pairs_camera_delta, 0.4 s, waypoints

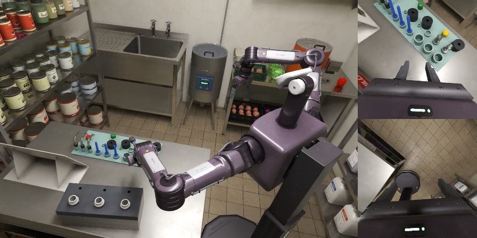R 368 -154 1421, -6 78 63, 82 -32 47, 110. L -233 219 1242, -35 32 88, 85 -30 44, 43. Base. Camera 1109, 6 -77 -63

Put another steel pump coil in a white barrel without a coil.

R: position x=+0 y=+0 z=+0 | L: position x=+3 y=-69 z=+145 rotation rx=+1.0 ry=-11.9 rz=-9.3 | base forward=+0 left=+0 turn_left=+0.0
